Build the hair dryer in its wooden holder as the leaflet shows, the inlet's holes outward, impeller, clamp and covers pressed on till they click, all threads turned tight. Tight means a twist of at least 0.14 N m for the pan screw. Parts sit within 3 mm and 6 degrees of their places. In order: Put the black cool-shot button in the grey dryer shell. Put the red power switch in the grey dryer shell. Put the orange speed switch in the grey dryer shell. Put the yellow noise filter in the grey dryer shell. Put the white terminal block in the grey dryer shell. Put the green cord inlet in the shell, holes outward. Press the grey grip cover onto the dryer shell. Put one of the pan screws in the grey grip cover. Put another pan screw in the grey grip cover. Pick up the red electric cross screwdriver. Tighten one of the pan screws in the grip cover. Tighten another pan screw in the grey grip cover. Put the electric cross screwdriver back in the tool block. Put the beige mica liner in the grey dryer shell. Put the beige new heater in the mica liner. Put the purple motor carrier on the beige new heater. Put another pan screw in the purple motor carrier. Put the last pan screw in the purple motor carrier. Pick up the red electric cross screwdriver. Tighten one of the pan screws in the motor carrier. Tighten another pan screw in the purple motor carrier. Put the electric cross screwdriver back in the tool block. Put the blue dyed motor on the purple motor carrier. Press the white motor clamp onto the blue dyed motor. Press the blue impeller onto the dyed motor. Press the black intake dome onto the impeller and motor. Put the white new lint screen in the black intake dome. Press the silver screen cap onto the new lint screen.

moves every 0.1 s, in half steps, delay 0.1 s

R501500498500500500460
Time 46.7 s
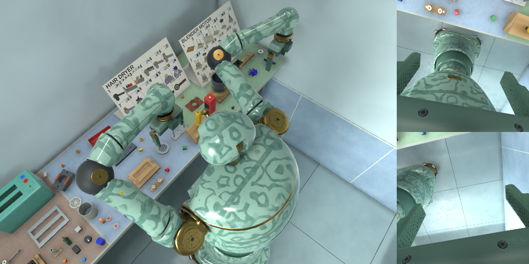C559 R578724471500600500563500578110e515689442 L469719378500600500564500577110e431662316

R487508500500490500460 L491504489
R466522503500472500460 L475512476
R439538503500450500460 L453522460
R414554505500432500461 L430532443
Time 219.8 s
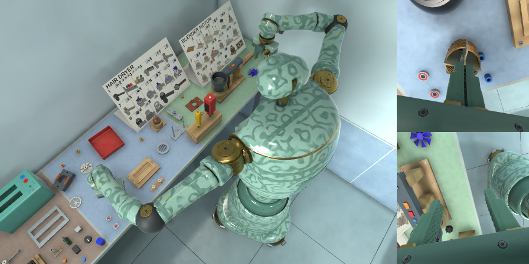C559 R570749496500600500573500432058e642702499 L403791344500600500597500525001e459714302

L500446500
L500416500e511496485
L507396508500502500500e510498487
L518388521500504500500e506498494
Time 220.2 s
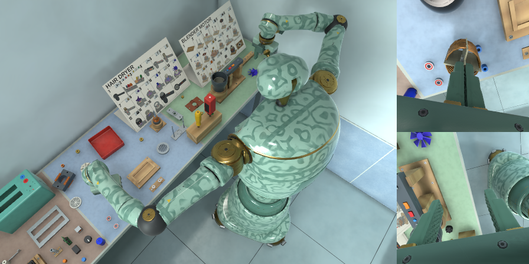C559 R570749496501600500573500432058e642702499 L404778344500600500597500525001e460714300

L534396542500510500500
L552418563500514500500
L566440583498518499500
L572458593499520497500
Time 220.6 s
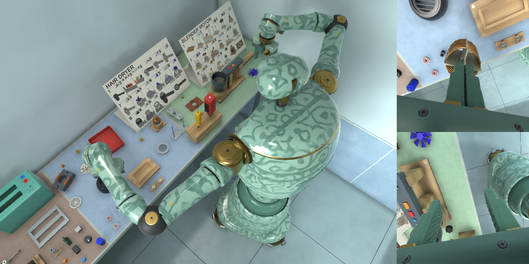C559 R570749496501600500573500432058e642702499 L412758354499600500598501518001e460713299

L577468596501520498500
L577472596501520498500
L579472597501520498500
L578470598501520498500e457494568
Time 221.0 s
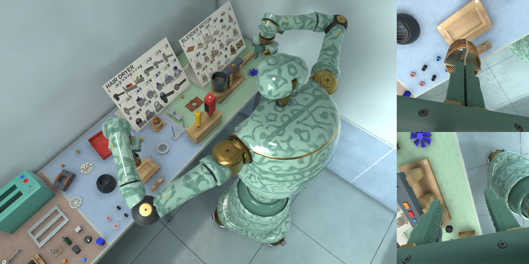C559 R570749496501600500573500432058e642702499 L428751374499600500600501503001e455713307

L578470598500520500500e460488576
L577470596500520500500
L577470596501520498500
L577470596501520498500
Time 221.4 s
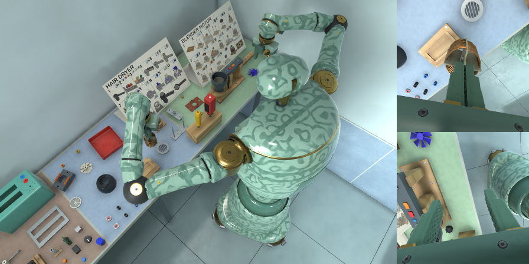C559 R570749496501600500573500432058e642702499 L445744395499600500599501488001e447711323

L577470596501520498500
L578470594501520498500
L578470594500520500500
L577470596500520500500
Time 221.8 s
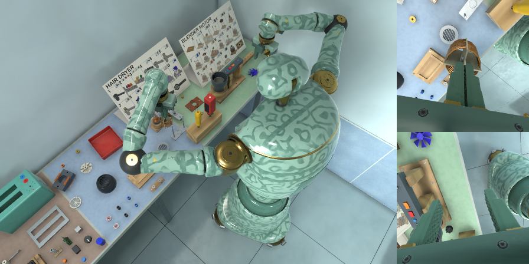C559 R570749496501600500573500432058e642702499 L461738415500600500596500474001e442705345

L577470596501520498500
L577470596501520498500e527476616
L577472596503520499500e537478615
L579472597503520499500e546480610
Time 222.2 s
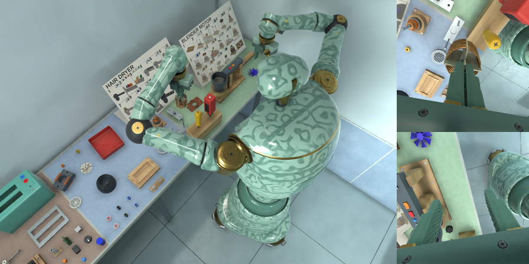C559 R570749496501600500573500432058e642702499 L478732436500600499591500460001e446698370

L577470596503520499500e555482606
L577470596502520501500e566482603
L577470596502520501500
L577472596503520499500
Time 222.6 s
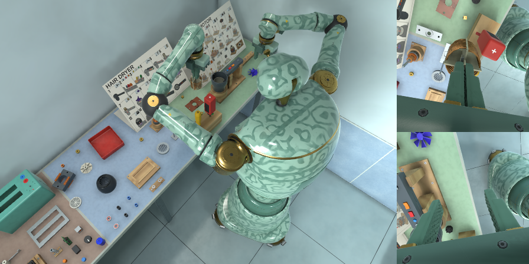C559 R570749496501600500573500432058e642702499 L494726456499600499584500446001e458693394

L574488594503520499500
L569520589503518499500
L555558570501514498500e562554562
L530594540500508500500e525582537
